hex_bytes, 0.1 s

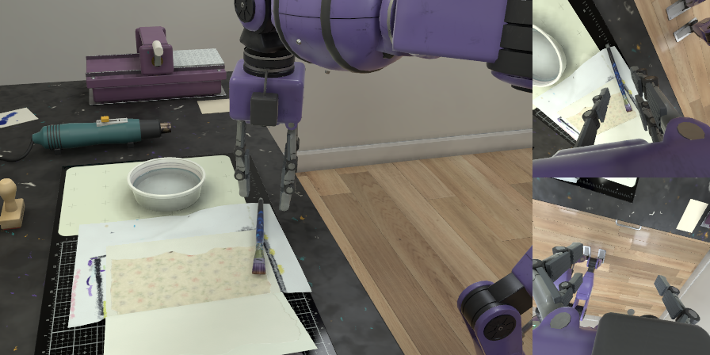R 111 245 981, 0 100 0, -25 0 97, 128. L 11 411 693, 0 100 0, 100 0 -9, 45. Camera 507, 1 50 86, 100 -3 0

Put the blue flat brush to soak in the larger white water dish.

8007FF8008008008000018167ED82D8038007AFA6B
